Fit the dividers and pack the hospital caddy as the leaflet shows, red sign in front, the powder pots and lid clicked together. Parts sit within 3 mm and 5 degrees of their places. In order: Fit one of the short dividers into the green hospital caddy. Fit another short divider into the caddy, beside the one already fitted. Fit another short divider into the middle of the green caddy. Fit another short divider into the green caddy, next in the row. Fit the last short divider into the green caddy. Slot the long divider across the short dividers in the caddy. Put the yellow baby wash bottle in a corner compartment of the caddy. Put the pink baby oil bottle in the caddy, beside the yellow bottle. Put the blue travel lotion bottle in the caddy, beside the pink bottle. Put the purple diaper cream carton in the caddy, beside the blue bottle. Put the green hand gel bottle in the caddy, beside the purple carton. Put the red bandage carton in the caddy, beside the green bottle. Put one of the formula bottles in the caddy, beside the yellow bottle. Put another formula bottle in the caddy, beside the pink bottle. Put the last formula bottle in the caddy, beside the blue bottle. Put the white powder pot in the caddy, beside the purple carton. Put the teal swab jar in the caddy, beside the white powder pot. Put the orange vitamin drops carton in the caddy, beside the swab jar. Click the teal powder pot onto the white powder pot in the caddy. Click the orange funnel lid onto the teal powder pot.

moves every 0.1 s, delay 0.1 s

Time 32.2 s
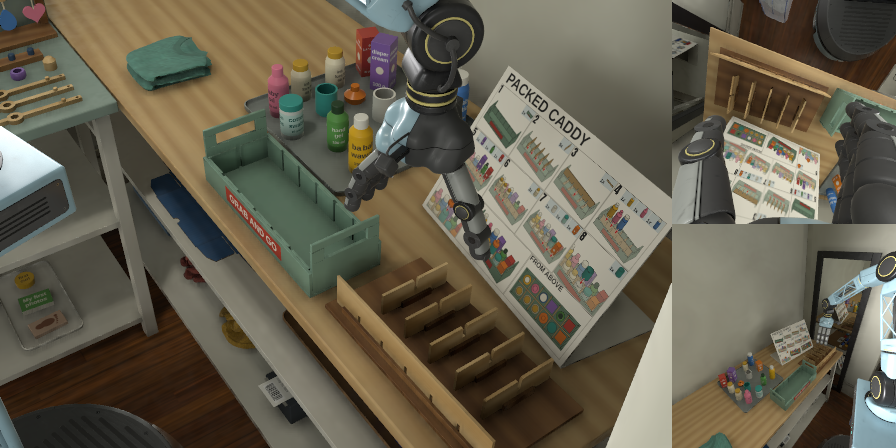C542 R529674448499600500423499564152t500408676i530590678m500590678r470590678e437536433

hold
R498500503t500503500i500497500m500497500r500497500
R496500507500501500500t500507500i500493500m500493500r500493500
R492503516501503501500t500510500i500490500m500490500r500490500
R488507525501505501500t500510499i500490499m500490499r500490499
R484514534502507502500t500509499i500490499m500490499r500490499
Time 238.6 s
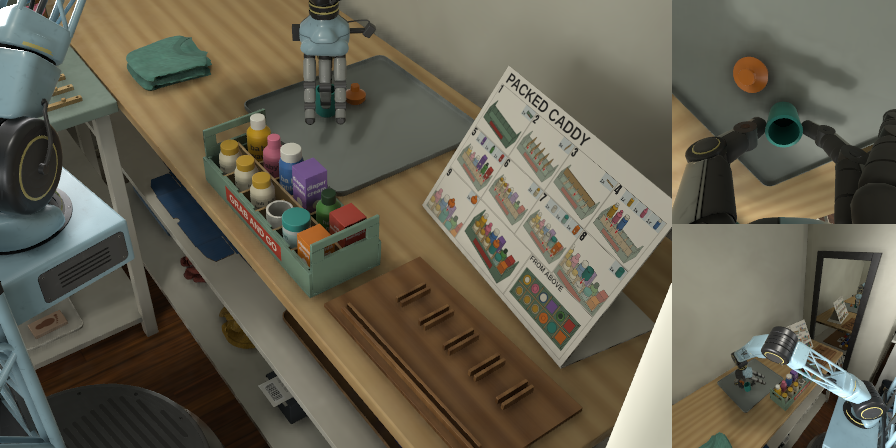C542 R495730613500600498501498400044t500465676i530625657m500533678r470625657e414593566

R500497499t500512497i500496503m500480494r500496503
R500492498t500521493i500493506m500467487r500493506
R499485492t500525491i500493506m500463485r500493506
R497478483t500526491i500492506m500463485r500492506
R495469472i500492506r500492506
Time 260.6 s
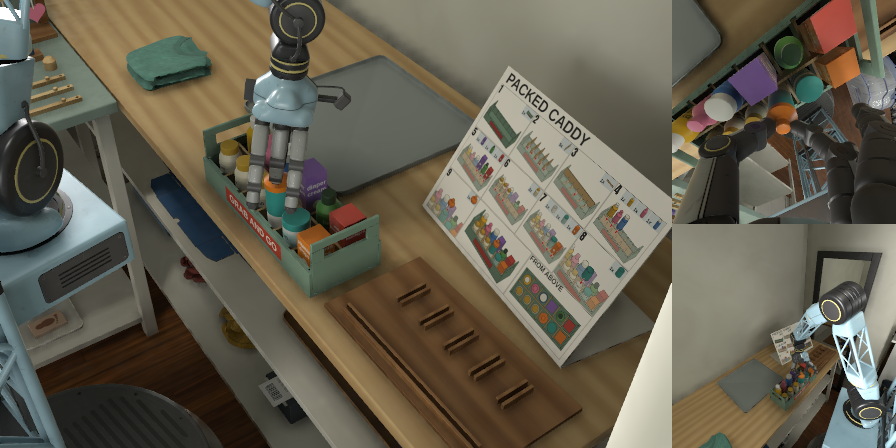C542 R477705516485599492497491400017t500477676i530597675m500518678r470599675e406554513

Rt500498500m500502500
Rt500494500i500506497m500507500r500506497
Ri500516491m500507500r500514492
Rt500497500i500519488m500505500r500514491
Rt500500499i500518488r500511492
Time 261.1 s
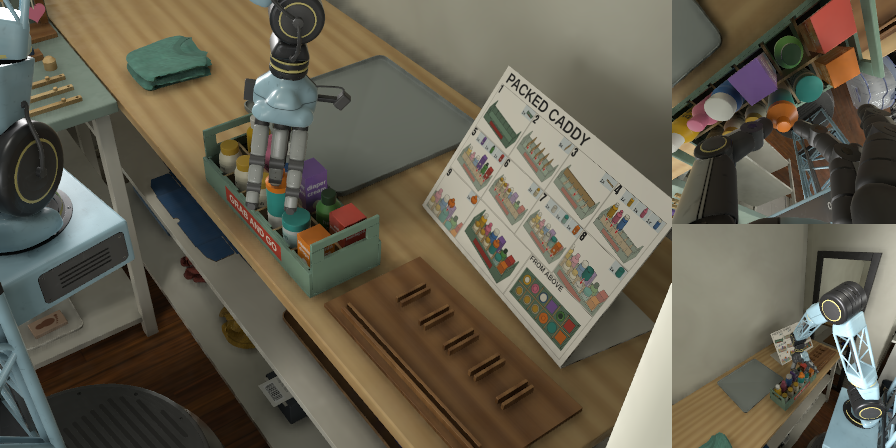C542 R477705516485599492497491400028t500472676i530607670m500524678r470608670e406553513

Rt500501500i500513490r500506496
Rt500501500i500509493r500508494
Rr500507495
Rr500509492
Ri500501499r500506494
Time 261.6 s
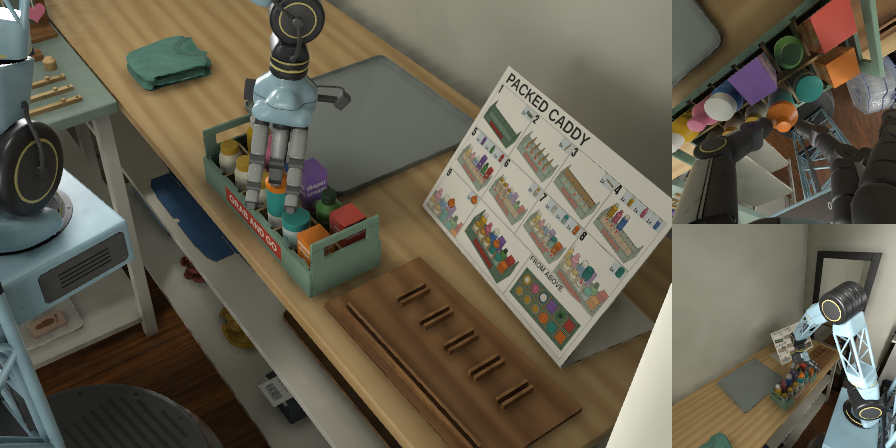C542 R476705516485599492497491400029t500473676i530624658m500525678r470618663e406554513

Rr500506494
hold
R500498500
R500493500
R500485500t500497500m500503500
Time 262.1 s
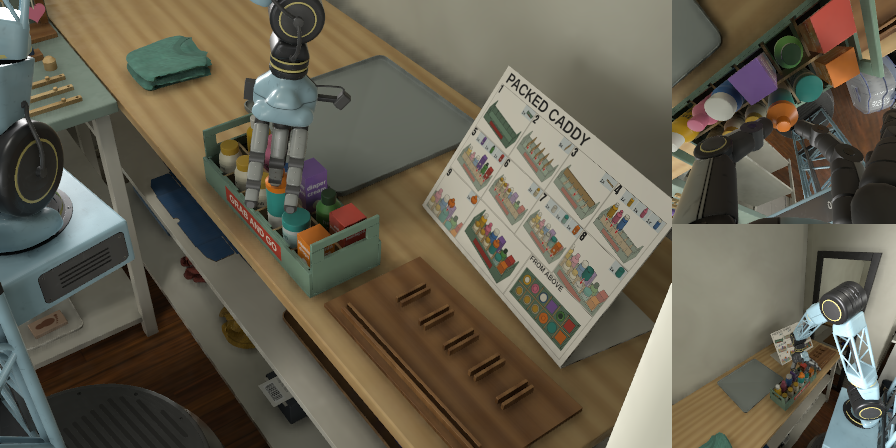C542 R476705516485599492497491400028t500473676i530624657m500525678r470624657e406553513

R501474501t500494500m500507500
R503463502t500491500m500510500
R505453503t500489500m500511500
R506449504t500488500m500511500
R506452504t500487500m500511500
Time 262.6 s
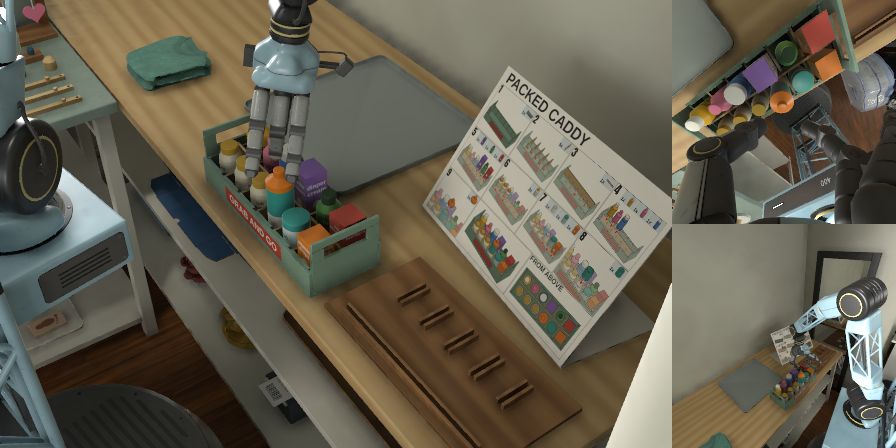C542 R478688517486599492497491400048t500464676i530624657m500535678r470624656e399549501

R505462503m500509500
R503476502
R501487502
R501494502m500501500
hold
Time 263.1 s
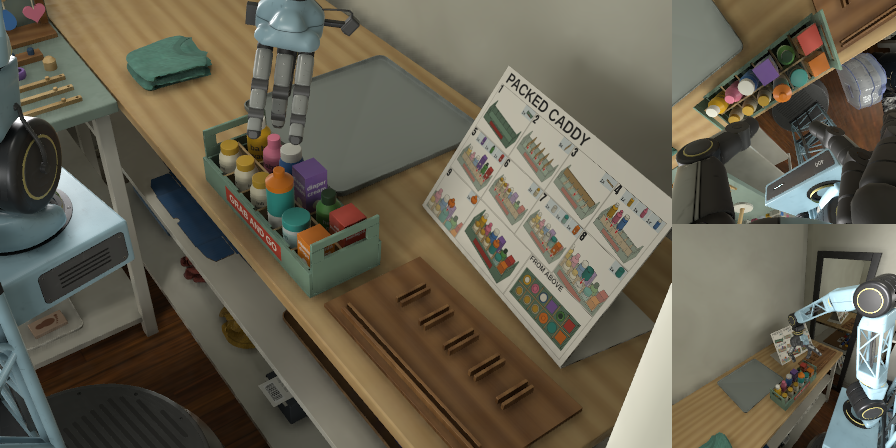C542 R480673518486599492497491400069t500453676i530624657m500545678r470624656e395546489

hold
hold
hold
R499495499501499502500t500503500m500497500
R498492497501499504500t500506500m500494500
R497500496502500505500t500510500m500490500
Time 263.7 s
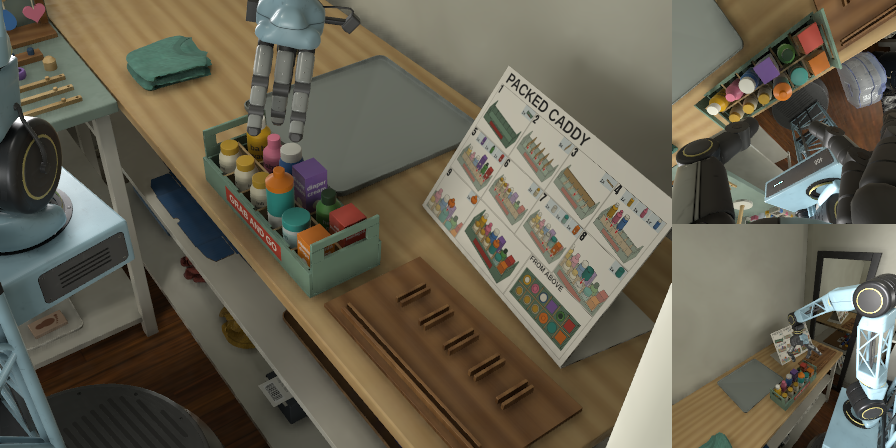C542 R479672518484598492498492400067t500453676i530624657m500544678r470624656e395546489

R496514495502500506500t500512500m500489500
R497532496502500505500t500512500m500488500
R498545497502500504500t500512500m500488500
R498547498501500503500t500506499i500499501m500491498r500499501
R499540498t500501500i500501500m500499500r500500501
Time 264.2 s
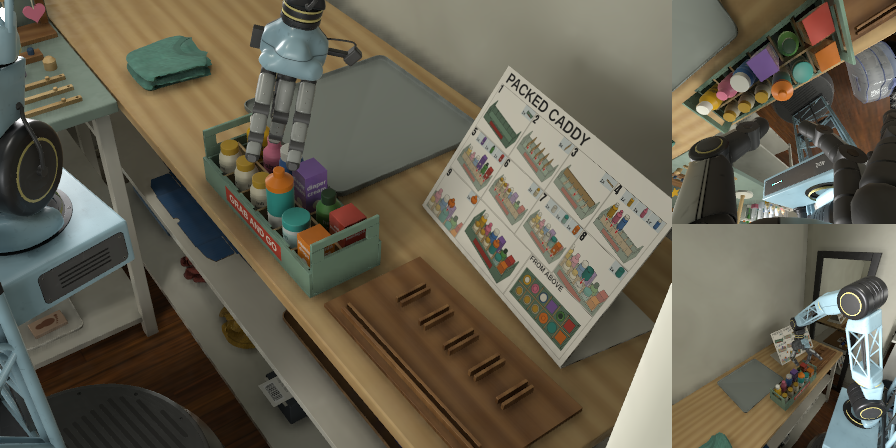C542 R478685516476597495499495400036t500469676i530624657m500528678r470625656e401549500

R499526499501500500500t500502500m500499500
R499515499t500505499i500499501m500494499r500499501
R499507499t500514496i500495504m500479493r500495505
R499503500500500500500t500502500i500501499m500499500r500500499
Ri500504496m500505502r500502499
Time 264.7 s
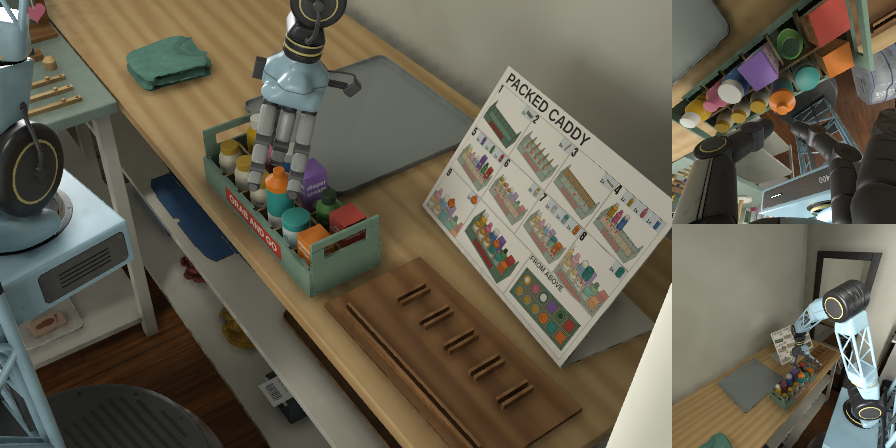C542 R477695515474597496499496400015t500477674i530620661m500515674r470622659e407553510

R501500500i500503497
Ri500505496
hold
Ri500505496
hold
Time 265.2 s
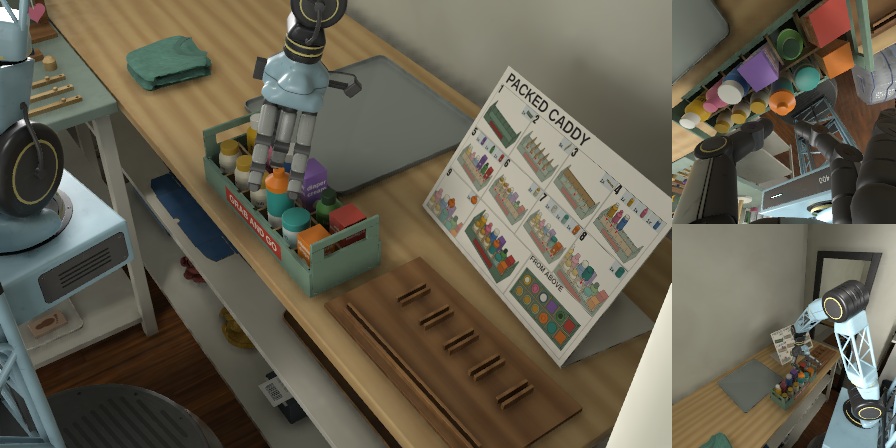C542 R477695515474597496499496400027t500473676i530623659m500524678r470625657e407553510

hold
R500503500
R500508500
R501513500
R501516501
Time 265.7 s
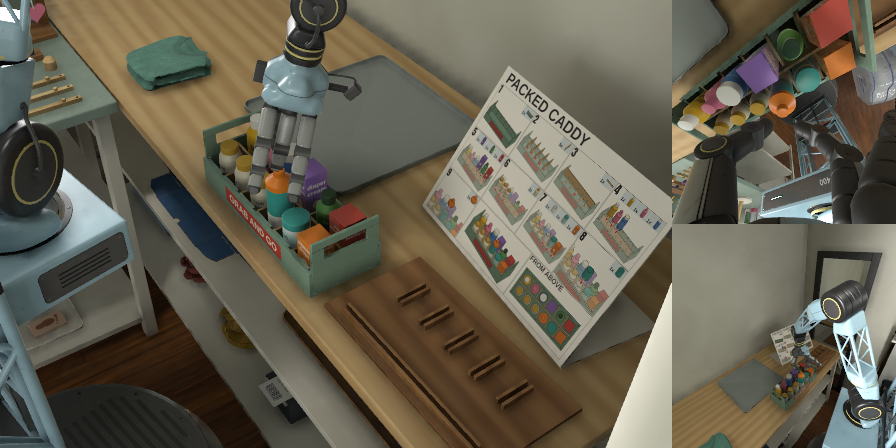C542 R477697516474597496499496400028t500473676i530625657m500524678r470625657e408553511

R501516500e508507515
R500514500t500501500m500499500
R500512500t500505500m500495500
R500509500
R500505499m500495500
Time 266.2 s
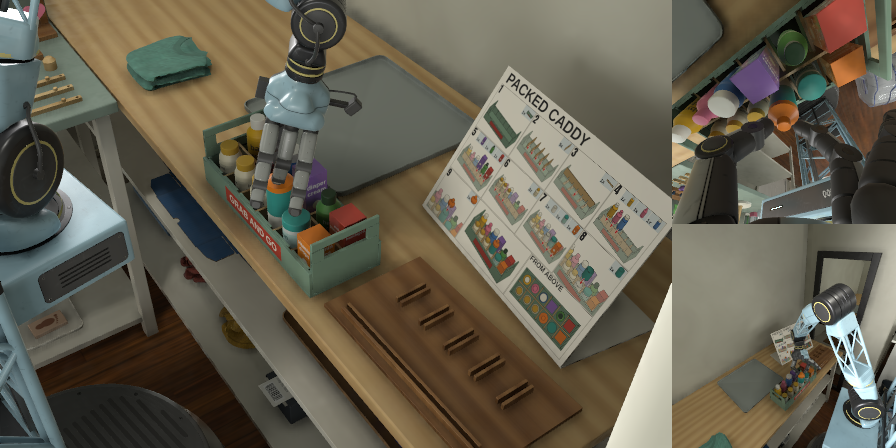C542 R478705516474597496499496400023t500475676i530625657m500522678r470625657e412556517

Rt500504500m500495500
Rt500504500m500495500
Rt500499500m500499500
Rt500508497i500498502m500487495r500497503
Rt500517493i500494505m500473487r500493506
R500498500t500524489i500493506m500465481r500493506
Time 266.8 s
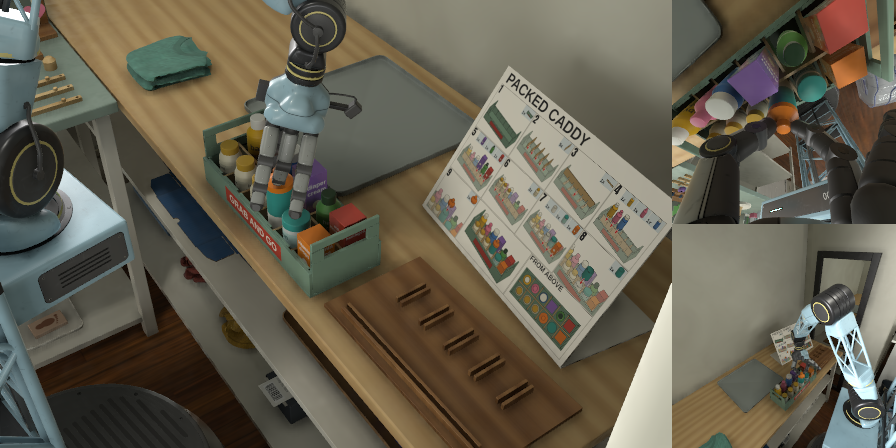C542 R478705516474597496499496400017t500478676i530625657m500518678r470624657e413557518

R500497501i500492506r500492506
R500497501t500524489i500492506m500465481r500492506
R500498500i500492506m500465482r500492506
Rt500523490i500492505r500492505
Ri500492505r500492505
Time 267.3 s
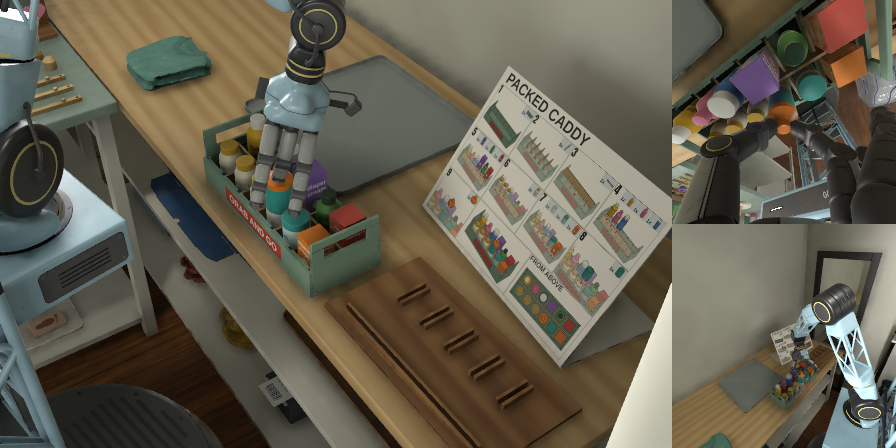C542 R478704516474597496499496400013t500480675i530613666m500517677r470613666e412556517

Ri500492505r500492505
Ri500492505r500492505
Ri500492504m500465481r500492504
hold
hold
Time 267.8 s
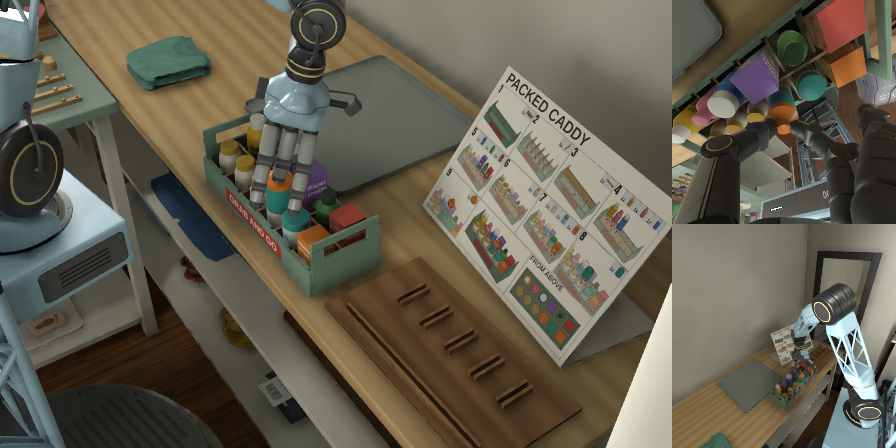C542 R478704516474597496499496400013t500480675i530601674m500517677r470601674e412556517

Ri500496502r500496502
hold
hold
R499499501498500499500
R498499501497501498500
R497499501496501498500
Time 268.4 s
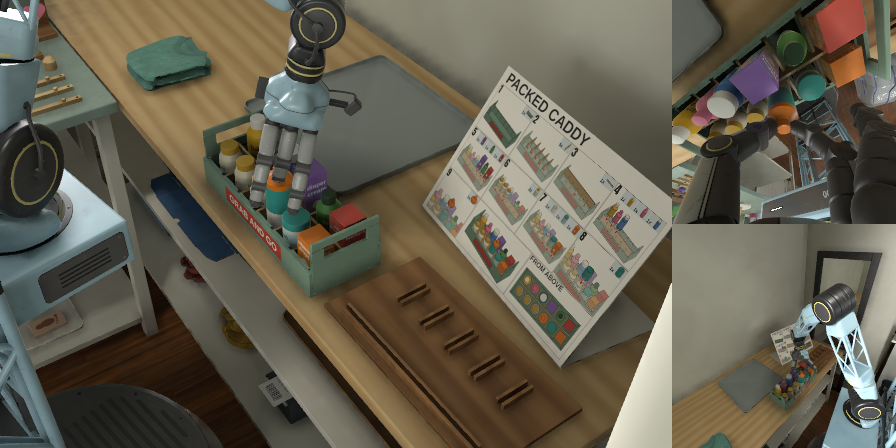C542 R477704516475597495499494400013t500480675i530595676m500517677r470595677e412556518

R498500501497501498500
R499500501
hold
hold
R500500500499500500500
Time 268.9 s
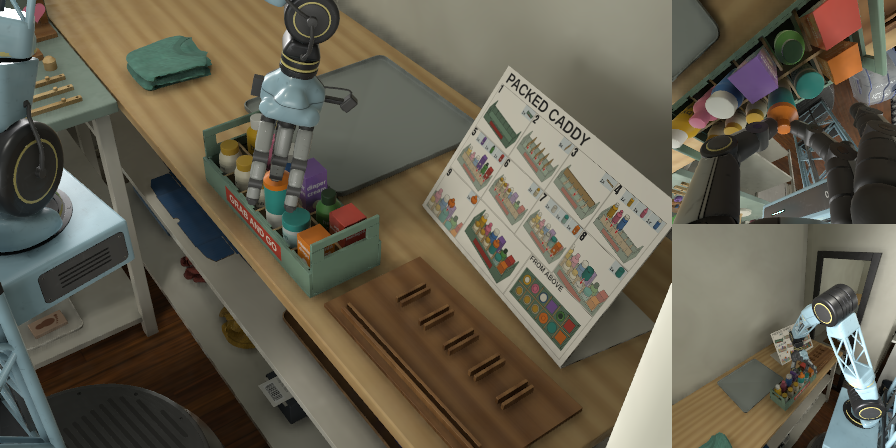C542 R477704516477597492498491400013t500480675i530595677m500517678r470594677e409556518

hold
hold
hold
R500501500
R500502500501500499500
R500502500
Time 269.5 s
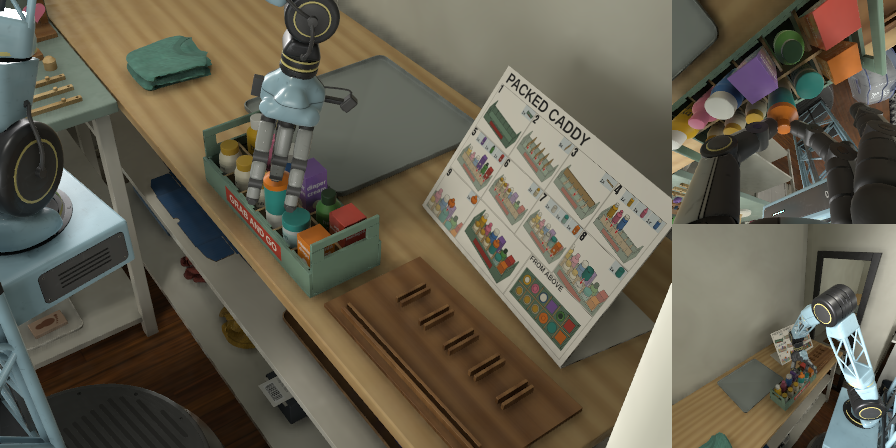C542 R477705516477597491498490401013t500480675i530595677m500517678r470594677e409556519

R500501500t500517493m500473487
R500501500t500506498m500490497
Rt500499500m500501500
hold
Rt500499500
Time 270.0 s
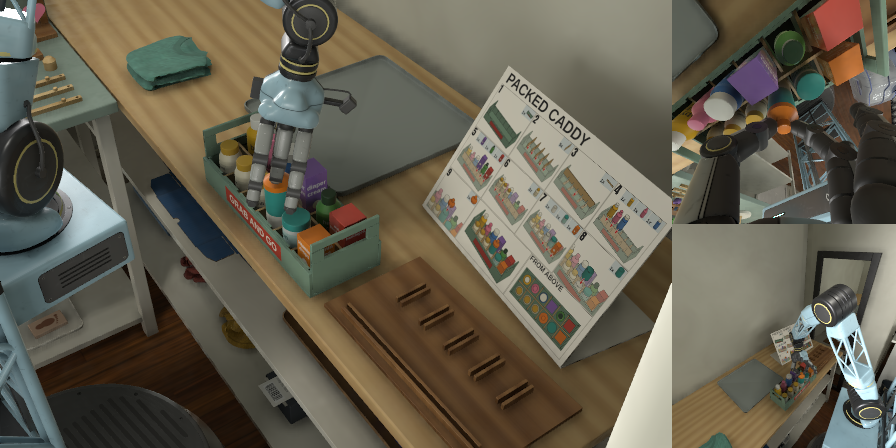C542 R477705516478597492498491400016t500479675i530595677m500519678r470594677e409556519

Rt500499500m500500499
Rt500497500m500502500
Rt500494500i500510495m500506500r500510495
Rt500494500i500517491r500517491
Rt500497500i500521487m500504500r500523486
Ri500519487r500519487
Rr500512491
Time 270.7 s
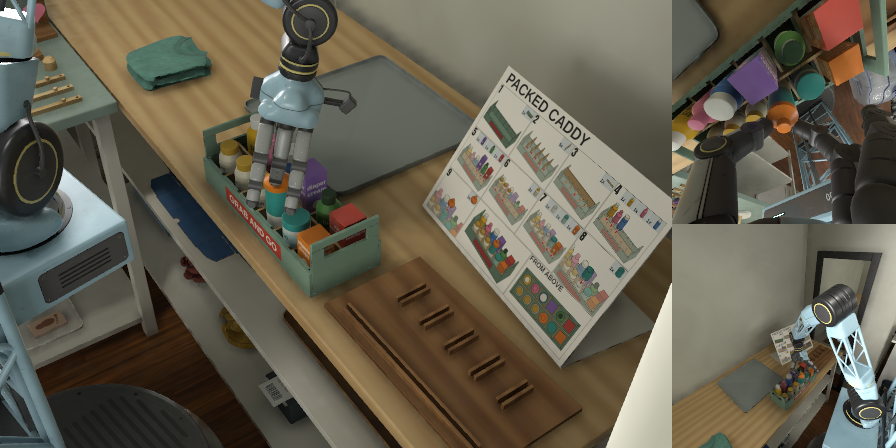C542 R477705516478597492498491400028t500473676i530610669m500524678r470610669e409556519

Ri500508493r500508493
Ri500504496
Ri500503497
Rr500504496
hold
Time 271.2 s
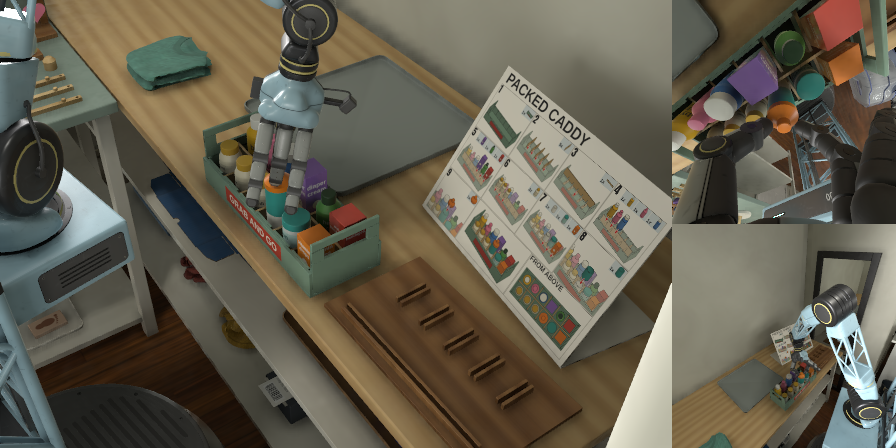C542 R477705516478597492498491400029t500473676i530621661m500525678r470621660e409556519

Ri500505496
R500497500r500503497
R500492500
R501483500t500496500i500501499m500504500
R502472501t500493500m500507500r500503497
R503461502t500489500m500510500
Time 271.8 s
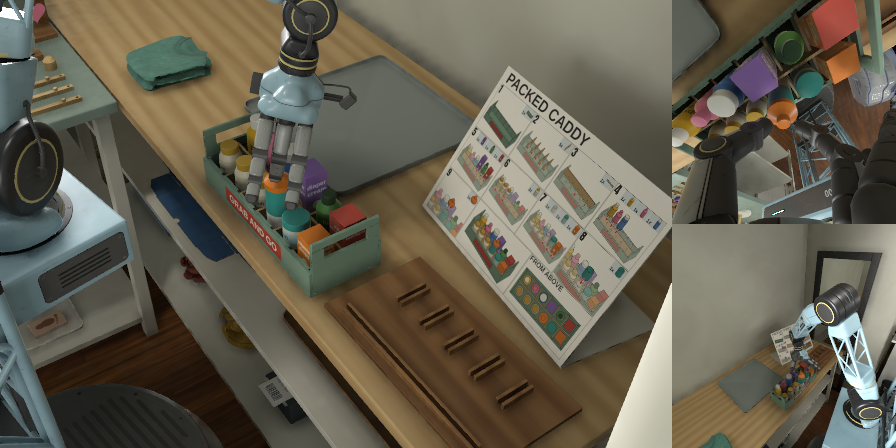C542 R477702516478597492498491400029t500473676i530625657m500525678r470620661e407555516

R505451504t500488500m500511500r500503497
R506449504t500488500m500512500r500503497
R506454504t500488500m500511500r500503497
R504465503m500508500r500506494
R503478502
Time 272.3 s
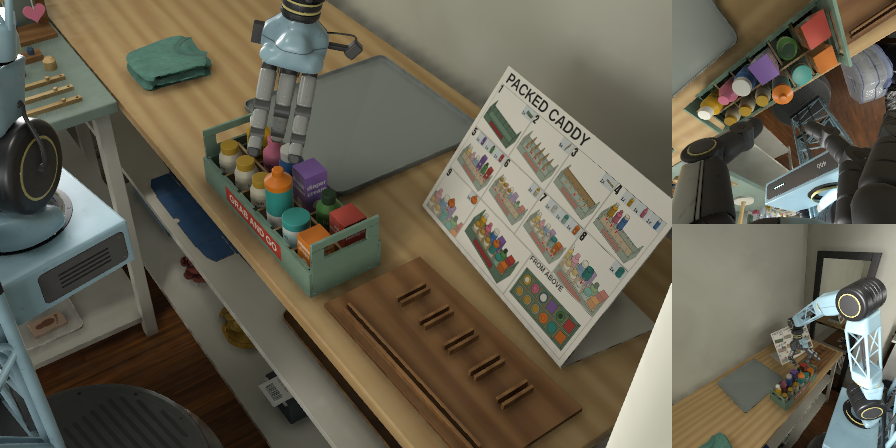C542 R479679518479597492497491400060t500457676i530625657m500541678r470618663e399549501

R501488501500499501500
R500495501t500499500
hold
hold
hold
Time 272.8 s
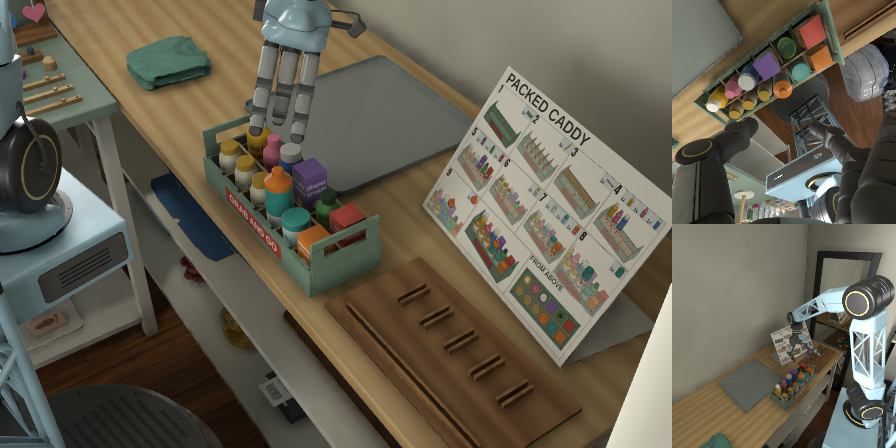C542 R480673518478597492498491400069t500453676i530625657m500545678r470619662e398548497

hold
hold
hold
hold
hold
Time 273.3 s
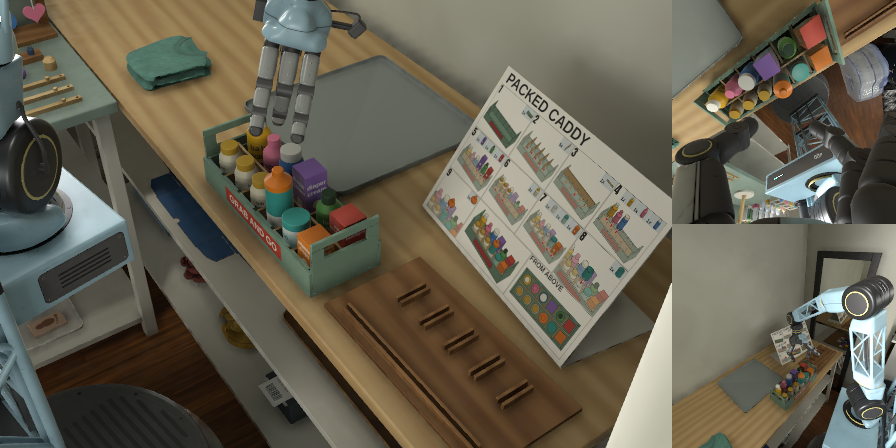C542 R480673518478597492498491400069t500453676i530625657m500545678r470619662e398548497

hold
hold
hold
hold
hold
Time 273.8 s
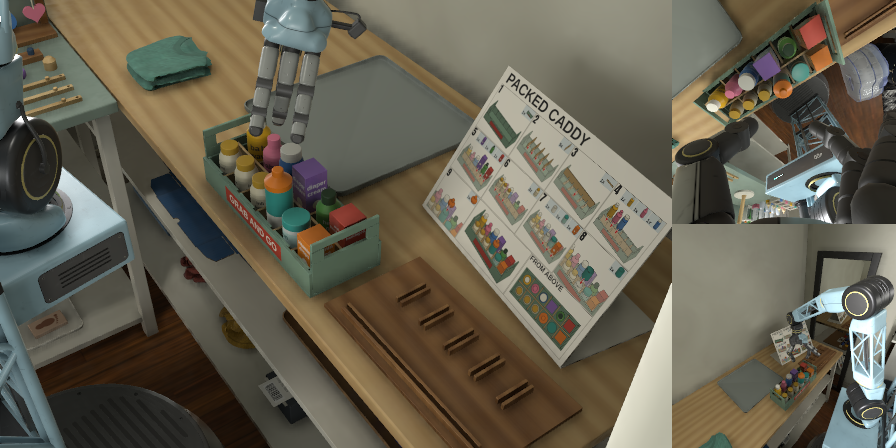C542 R480673518478597492498491400069t500453676i530625657m500545678r470619662e398548497

done
